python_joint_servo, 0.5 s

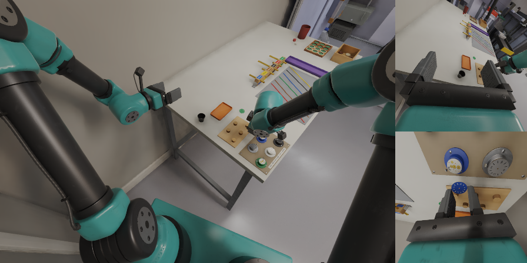R joints -21 43 125 -74 21 15, 563 -27 57, 21 4 -98, -95 25 -19, 28. L joints 34 19 131 116 58 24, 502 335 206, 91 -38 -16, -33 -91 26, 94. Camera 37 28 691, 54 22 -81, 38 -93 0
right.servo_j([-0.370, 0.758, 2.180, -1.296, 0.371, 0.263])
right.gripper.move(0.028)
left.servo_j([0.600, 0.337, 2.292, 2.019, 1.010, 0.413])
left.gripper.move(0.094)

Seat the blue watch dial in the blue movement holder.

right.servo_j([-0.402, 0.763, 2.104, -0.806, 0.457, -0.700])
right.gripper.move(0.026)
